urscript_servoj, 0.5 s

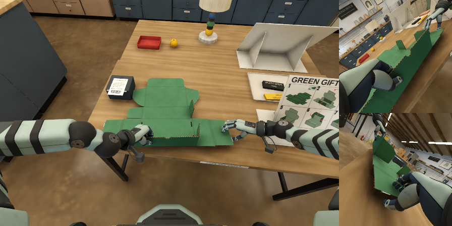R joints 93 56 26 81 -34 -41 -85, 465 -264 23, -1 48 -88, 51 76 41, 42, tips 13 13 104, 17 68 106, 3 68 106, -11 68 102. L joints 89 53 71 136 33 40 -46, 399 73 95, -1 -30 -95, -93 34 -10, 0, tips 18 -37 102, 16 -47 104, 3 -42 105, -10 -38 101. Torso joints 720. Base. Head 0 54. Camera 126 -1 663, 58 0 -81, 0 -100 0
servoj([1.6203, 0.9835, 0.4512, 1.4082, -0.5954, -0.7179, -1.4750]) # right
rq_move(122) # right
set_thumb([0.013, 0.013, 0.104]) # right
set_index([0.017, 0.068, 0.106]) # right
set_middle([0.003, 0.068, 0.106]) # right
set_ring([-0.011, 0.068, 0.102]) # right
servoj([1.5470, 0.9307, 1.2444, 2.3678, 0.5716, 0.6907, -0.7976]) # left
rq_move(255) # left
set_thumb([0.018, -0.037, 0.102]) # left
set_index([0.016, -0.047, 0.104]) # left
set_middle([0.003, -0.042, 0.105]) # left
set_ring([-0.010, -0.038, 0.101]) # left
set_torso([0.720])
set_base([0.000, 0.000, 0.0000])
set_head([-0.0001, 0.9473])

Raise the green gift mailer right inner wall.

servoj([1.6212, 0.9145, 0.4654, 1.4566, -0.5753, -0.6190, -1.4664]) # right
rq_move(109) # right
set_thumb([0.012, 0.010, 0.105]) # right
set_ring([-0.011, 0.069, 0.102]) # right
servoj([1.4889, 0.9305, 1.2235, 2.3412, 0.4934, 0.7136, -0.8811]) # left
set_thumb([0.018, -0.064, 0.085]) # left
set_index([0.017, -0.029, 0.096]) # left
set_middle([0.004, -0.033, 0.099]) # left
set_ring([-0.010, -0.037, 0.100]) # left
set_base([0.000, 0.000, -0.0005])
